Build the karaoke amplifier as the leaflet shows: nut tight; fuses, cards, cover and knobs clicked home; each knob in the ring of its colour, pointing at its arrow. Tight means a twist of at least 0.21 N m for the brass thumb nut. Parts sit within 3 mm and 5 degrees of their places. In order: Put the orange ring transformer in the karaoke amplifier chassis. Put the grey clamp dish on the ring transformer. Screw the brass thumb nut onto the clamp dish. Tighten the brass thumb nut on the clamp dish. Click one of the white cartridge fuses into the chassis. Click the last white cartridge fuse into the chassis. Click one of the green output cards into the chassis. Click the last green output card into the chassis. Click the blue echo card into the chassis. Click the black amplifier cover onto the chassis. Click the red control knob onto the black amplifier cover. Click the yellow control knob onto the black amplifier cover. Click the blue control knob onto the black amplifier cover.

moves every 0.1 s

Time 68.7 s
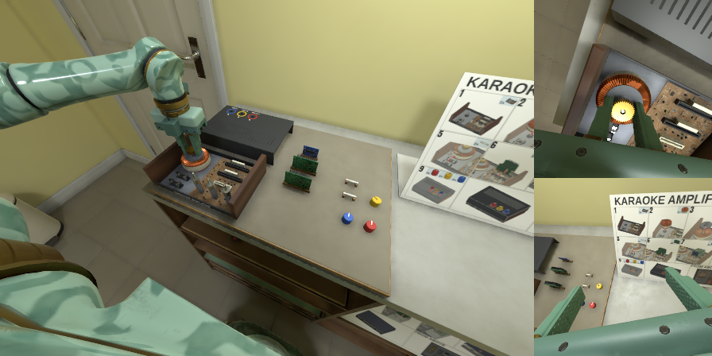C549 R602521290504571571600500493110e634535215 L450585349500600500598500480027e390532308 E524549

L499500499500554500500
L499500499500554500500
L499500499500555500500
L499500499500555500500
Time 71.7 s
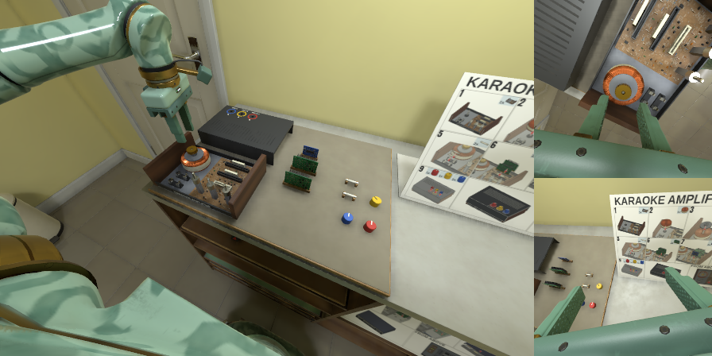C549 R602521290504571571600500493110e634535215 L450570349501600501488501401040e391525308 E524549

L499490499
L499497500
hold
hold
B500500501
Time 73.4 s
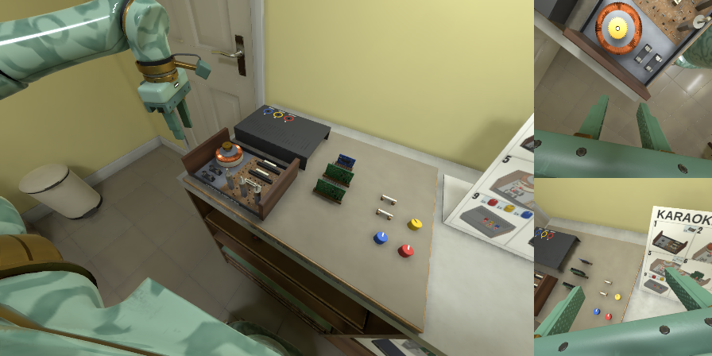C549 R602521290504571571600500493110e634535215 L449568349500600501488501401040e391524308 E524549

L526502491500503496500
L540503487499505494500
L548504484498506493500
L555504482498506492500
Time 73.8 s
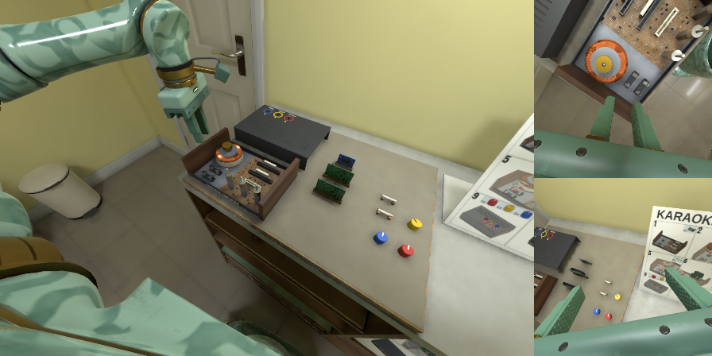C549 R602521290504571571600500493110e634535215 L464569345508600499482500402024e396524313 E524549

L557505481498506491500
L559505480498507490500
L559505480498507490500
L558504481498507491500e533503518
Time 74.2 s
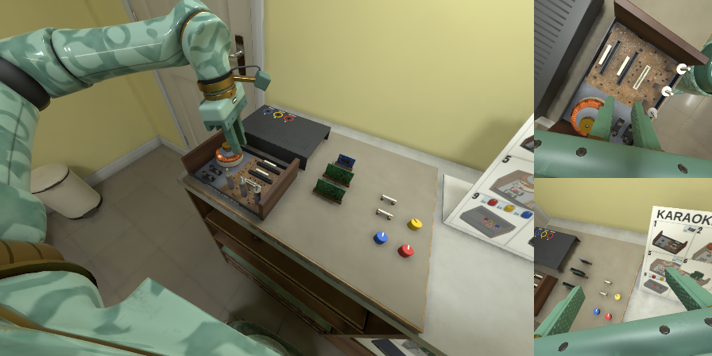C549 R602521290505571571600500493110e634535215 L489571337520598495472501404024e408526321 E524549

L559504481497507491500e536503517
L560504480497507491500
L559504480497506491500
L559505480497506490500
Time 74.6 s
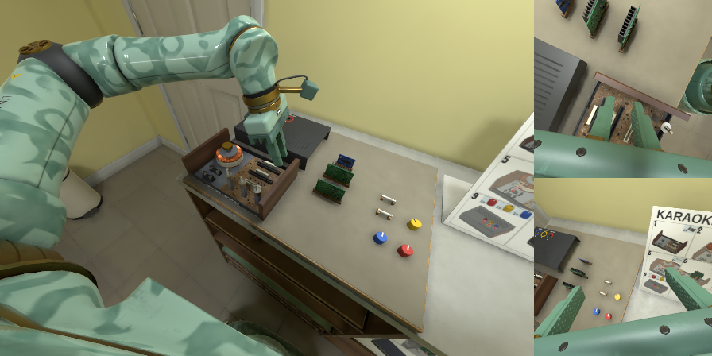C549 R603521290504571570600500493110e634536215 L513574329530595488463500407024e425528328 E524549

L558504481496507490500
L559504480496507491500
L559504480496507491500
L559505479496507491500
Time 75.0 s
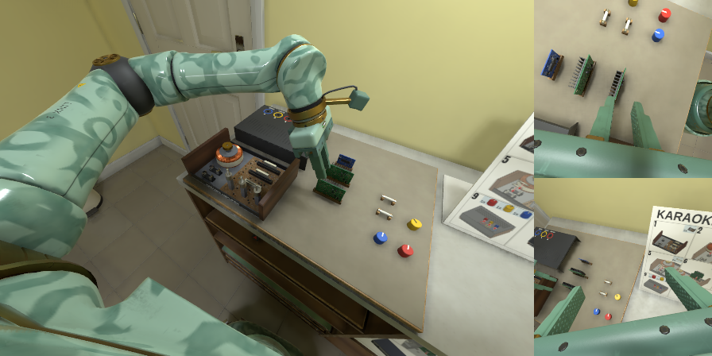C549 R602521290505571571600500493110e634536215 L538576321540590479454500411024e444534331 E524549

L557506480496506492500
L556509480496506492500
L552512481497505493500
L540517485498504494500
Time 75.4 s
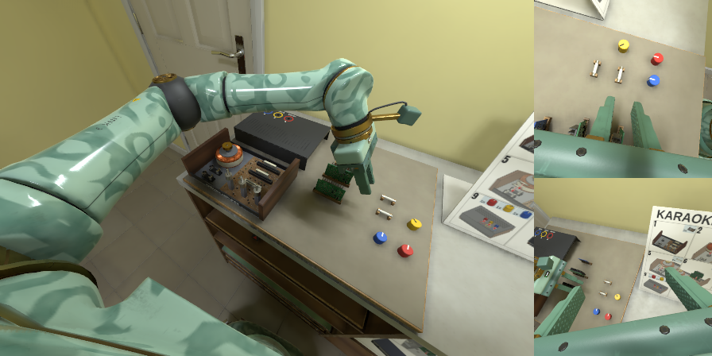C549 R602521290505571571600500493110e633536215 L560579313546584470446499416024e463540329 E524549

L527519489499502496500
L514513495
L505504498500500499500
L500500500
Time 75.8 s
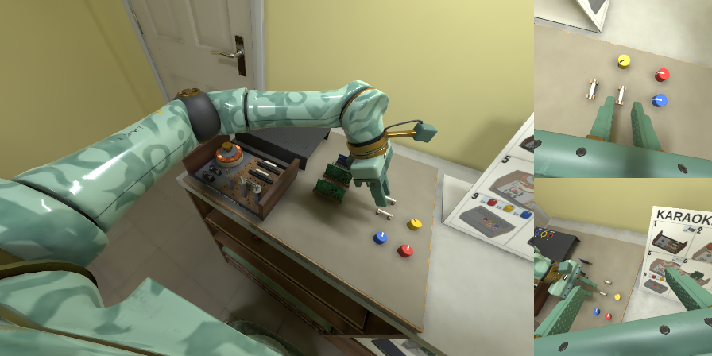C549 R602521290504571571600500493110e633536215 L568585310548582468445500417024e469544327 E524549

hold
hold
hold
L504506498
L508513495
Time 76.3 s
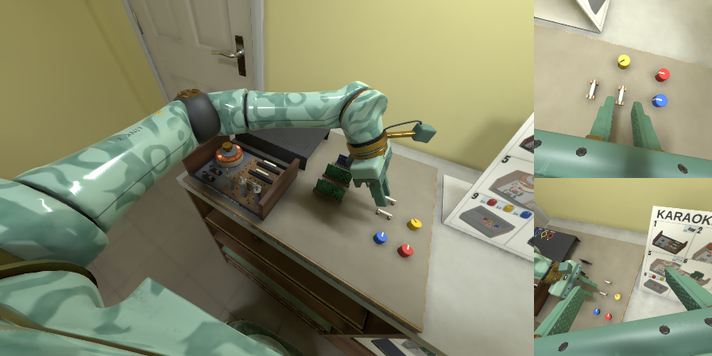C549 R603521290504571571600500493110e634536215 L569586310548582468445500417024e470545327 E524549

L511518493
L511518493
L509516494
L507512495
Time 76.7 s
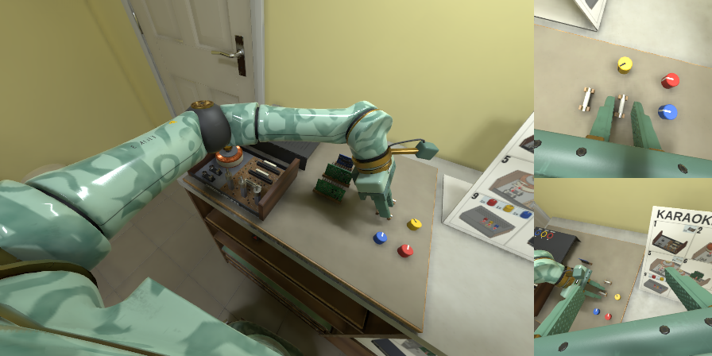C549 R603521290504571571600500493110e634536215 L573593307548582468445500417024e474549325 E524549

L504506497
hold
hold
L499499500
hold
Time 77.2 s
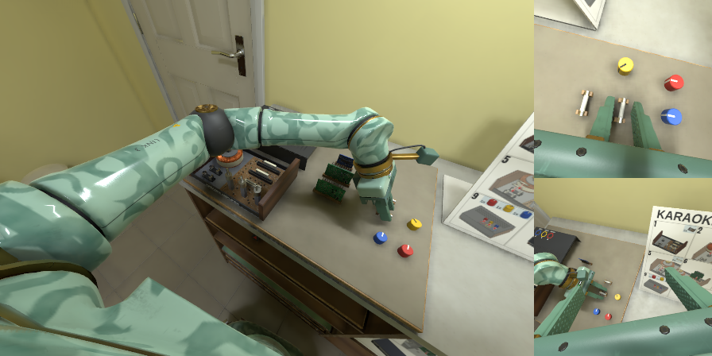C549 R603521290504571571600500493110e634536215 L574595306548582468445500417024e475550324 E524549

hold
L500499500500500500476
hold
hold
L499500499
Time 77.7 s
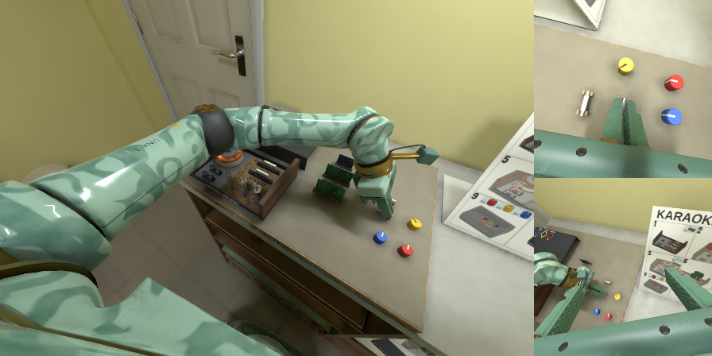C549 R603521290504571571600500493110e634536215 L574595307548582468445500417005e475550324 E524549

L499494499
L499485500
L497472501
L491461503
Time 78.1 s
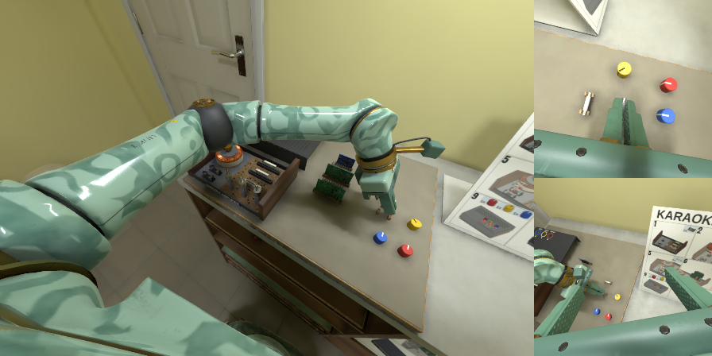C549 R602521290504571571600501493110e633536215 L574589307548582468445500417005e475547325 E524549

L478458506501500501500
L463464511501500502500
L451475515501500502500
L444487518501501502500
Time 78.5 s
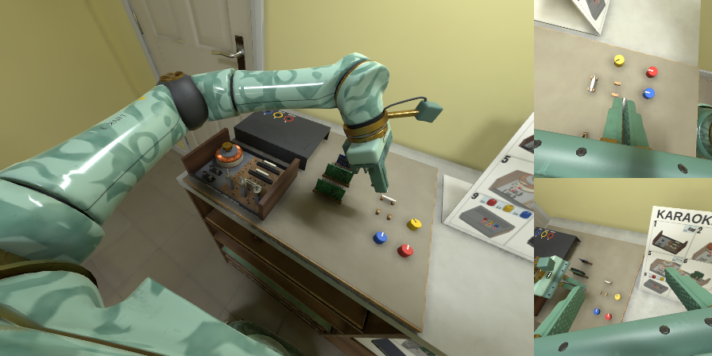C549 R603521290504571571600501493110e634536215 L560574311547583470445501416005e462538329 E524549

L441495518501501503500
L440499518501500503500
L440500518501500503500
L440501519501501503500
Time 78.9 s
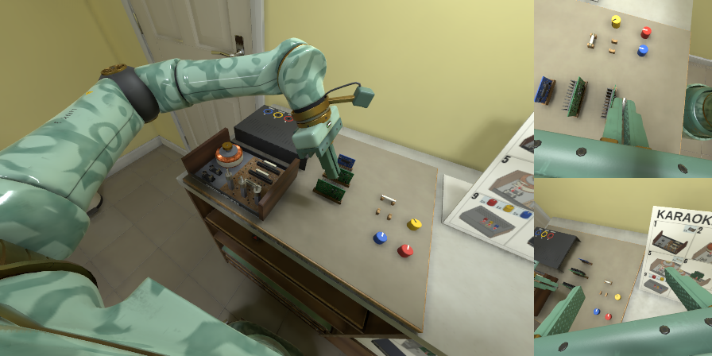C549 R603521290504571571600501493110e634536215 L536573319545585472445501416005e439536331 E524549

L440501519501501503500
L439501519501500503500
L440500518501500503500
L440501518501501504500
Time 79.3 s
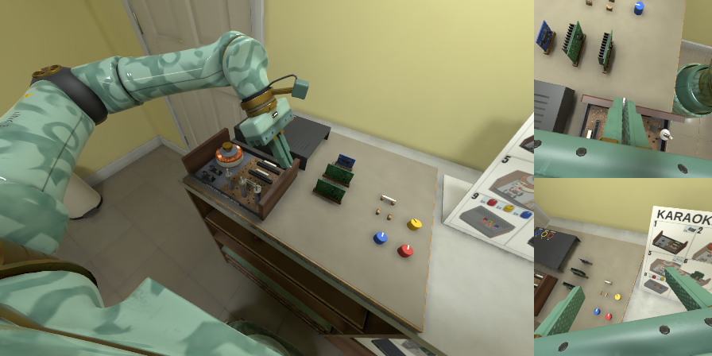C549 R603521290504571571600501493110e634536215 L511573327542587473445501416005e418535326 E524549

L441501519501501504500
L440501519501500503500
L440503519502500503500
L440507519502500503500
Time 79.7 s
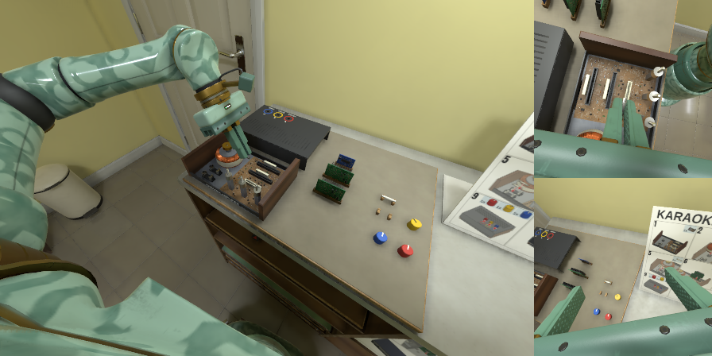C549 R603521290504571571600501493110e634536215 L486574334539589475445501417005e400534317 E524549

L446515517
L454526514501500502500
L467532510
L483531505
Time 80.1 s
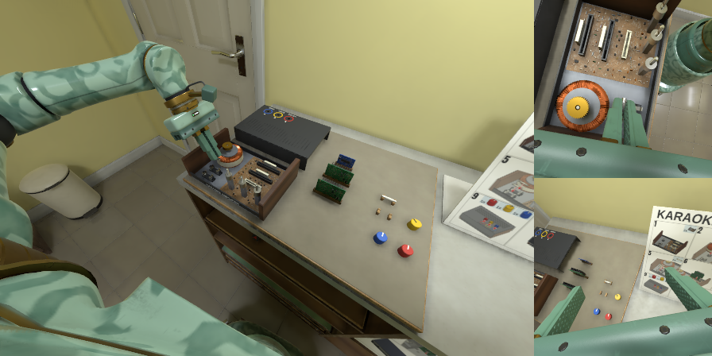C549 R603521290504571571600500493110e634536215 L468583340537590476445501417005e391537309 E524549

L494523501
L499510500500500501500
hold
hold
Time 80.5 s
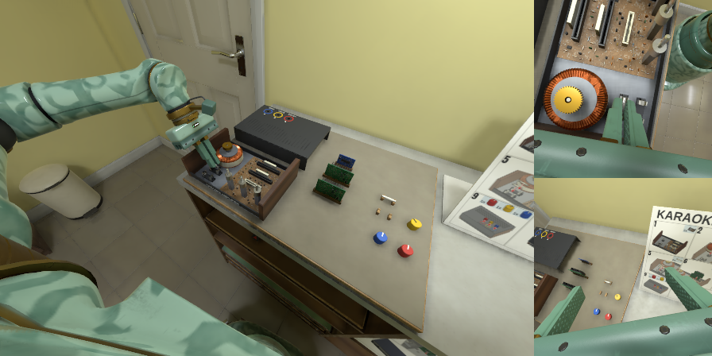C549 R603521290504571571600500493110e634536215 L466589341536590476445500417005e390538308 E524549

hold
L500501499
L500503498501500500500
L500505498
L500505499
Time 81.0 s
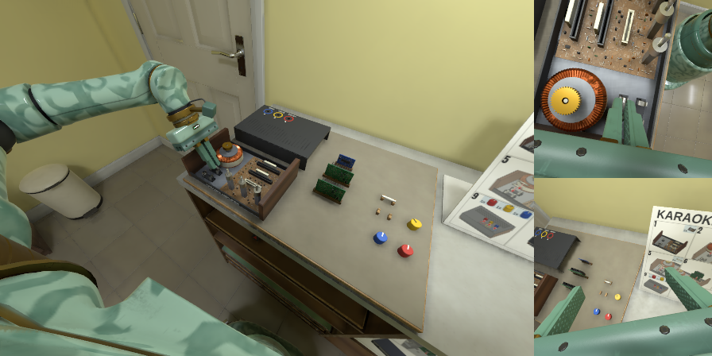C549 R603521290504571571600500493110e634536215 L466590340536590477445501417005e390538308 E524549

L500504499
L501502498
L502501498499500499500
L501501499497500495500
